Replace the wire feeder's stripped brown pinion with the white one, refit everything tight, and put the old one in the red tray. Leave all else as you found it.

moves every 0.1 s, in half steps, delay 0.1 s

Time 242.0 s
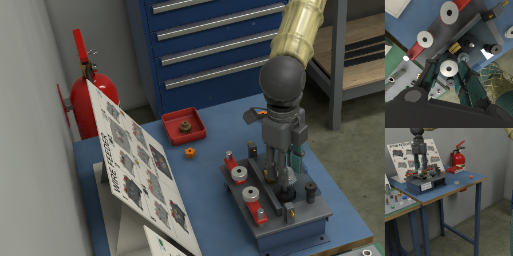C537 R526711485500600500567499574036e574628592

hold
hold
R502502499
R500504500
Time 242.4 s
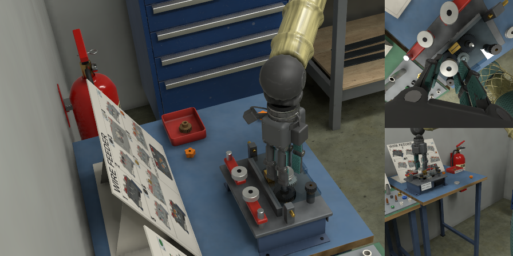C537 R526711485500600500567500574036e574627593

R500508500
R500510500
R502510499
R502510499
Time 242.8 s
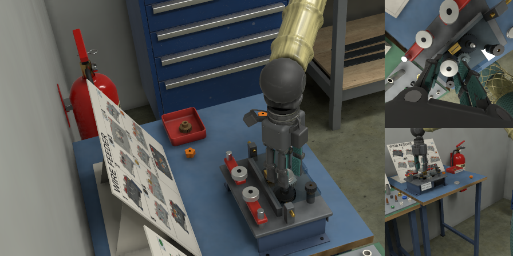C537 R526713485500600500567500574036e573628593

R500510500
R500510500
R500510500
R502510499e494506500
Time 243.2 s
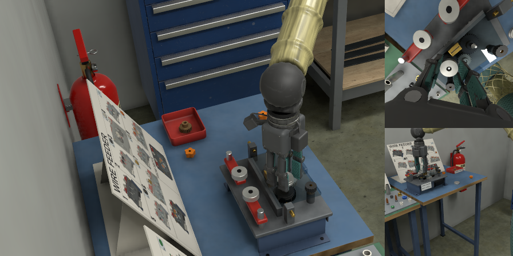C537 R526716485500600500567500574036e573628592

R502510499e494506500
R500510500e496504499
R500510500e498504499
R500510500e498504499
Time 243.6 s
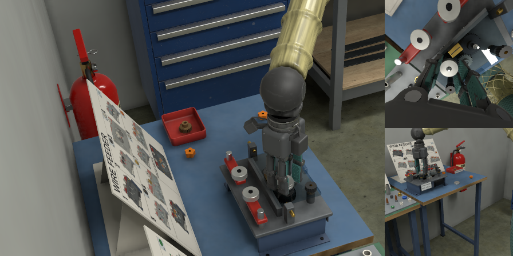C537 R526718485500600500567500574036e572629592

Re498502499
hold
hold
R502504499
R500500500
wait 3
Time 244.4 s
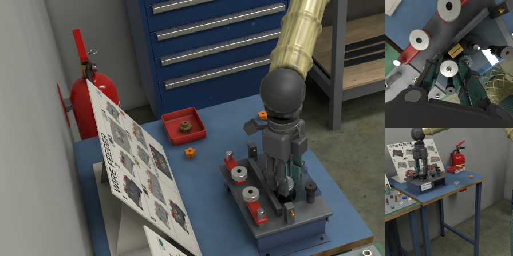C537 R526718485500600500567500574036e572630592

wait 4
R500498500500500500514
R500500500
hold
hold
hold
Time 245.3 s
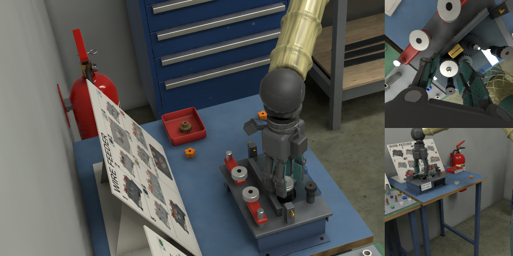C537 R526719485500600500567500574051e572630592

R502492499
R502480499
R502470499
R502466499501500502503
R503464516500494500500
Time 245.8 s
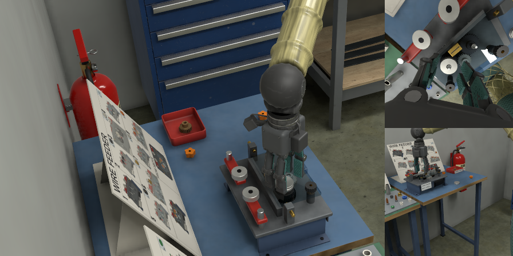C537 R526715485500600500567500574051e573628592

R507462542500482500500e503492549
R508470575500470500500e496498583
R510488601500462500500e496502608
R512498615502458499500e497508620
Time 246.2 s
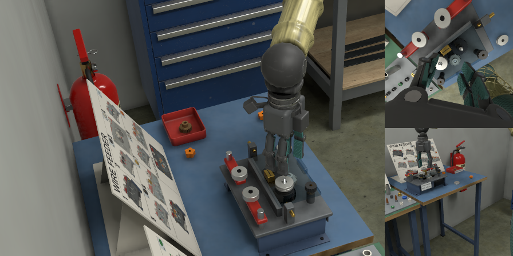C537 R527708494500600500557500582054e574626603

R514500621502456499500e499516626
R514502621502456499500e502526629
R514506621502456499500e504534629
R513528611502456499500
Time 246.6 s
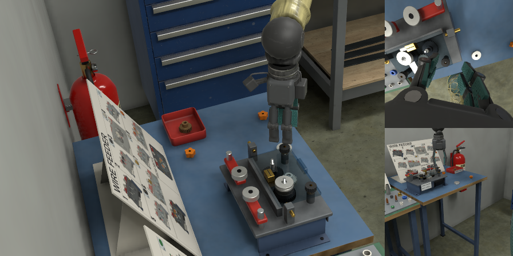C537 R530708519499600499528501596054e574630630

R512560595502454499500
R508590573502456499500e482560572
R505606551502458499500e474564552
R504600534502462499500e474554531
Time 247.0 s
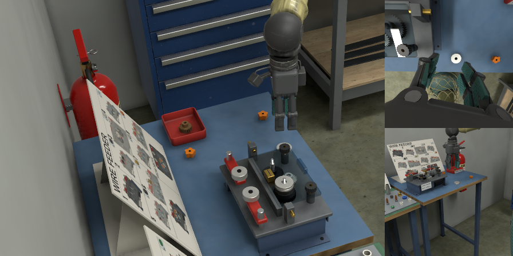C537 R532719540499600499495501600054e573640652

R504582520502468499500e478540517
R504554511502478499500
hold
R502502499
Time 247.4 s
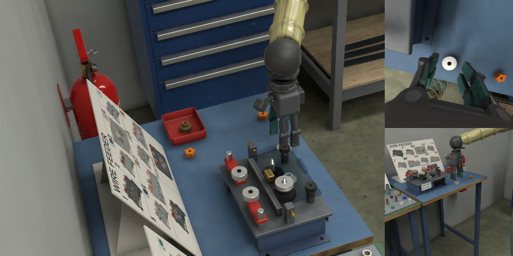C537 R533737545500600500472500596054e568650656

hold
hold
hold
R501516502
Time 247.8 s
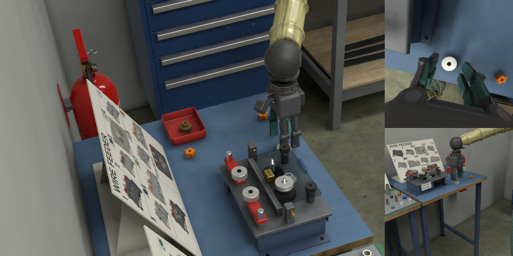C537 R533737545500600500471500596054e568650656

R501532502
R500536500
R502528499500500500470
R502516499
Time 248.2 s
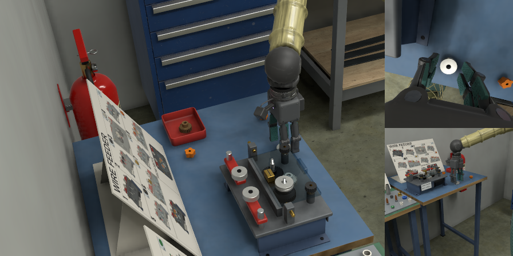C537 R533743546500600500471500596054e567651656

hold
hold
hold
hold
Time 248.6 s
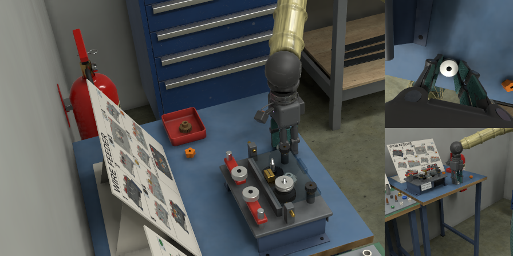C537 R533745546500600500471500596037e566651655

R498462494500486500500e502502506
R498424486500468500500e508492506
R496392472500456500500e510478491
R491380459500448500500e506470473
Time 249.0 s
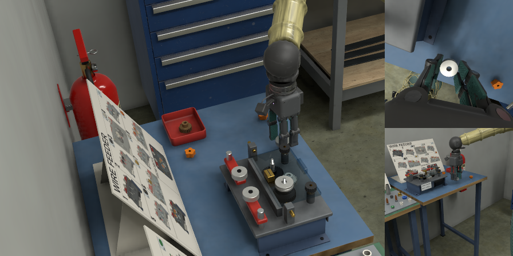C537 R532734544500600500457500590037e567651656

R486378441500444500500e500468454
R482390428500444500500e495470435
R475422405500444500500e482476407
R471456385500444500500e472486387
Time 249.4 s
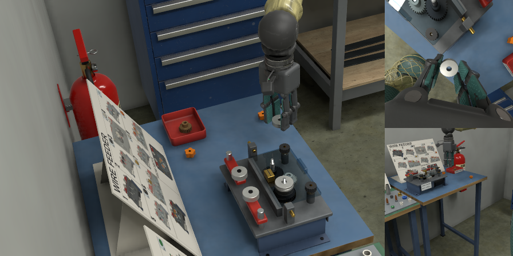C537 R529710531500600500424500565037e567644647

R470486382501450502500e469498384
R472502394499456502500e472508396
R478518421498464501500e477514424
R485528446498472501500e480518450
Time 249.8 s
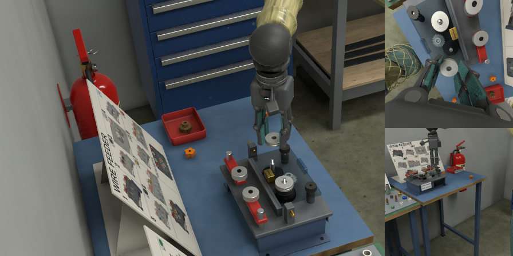C537 R523707507501600501406500534037e562643623

R494524473499484502500
hold
R502498499
hold
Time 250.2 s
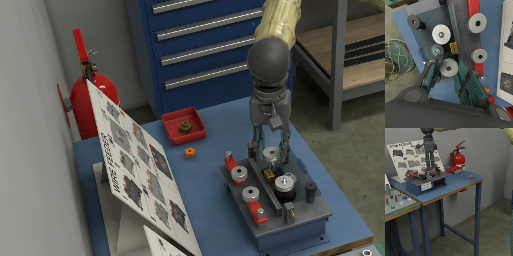C537 R521711502500600500403500525037e559645616

hold
hold
R500500500
R500502500
R500506500
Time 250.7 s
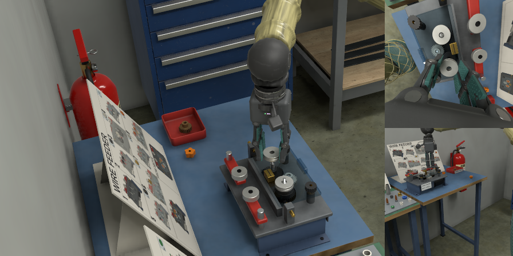C537 R521711502500600500403500525037e559645616

R502510499
R502510499
R502510499
R500510500
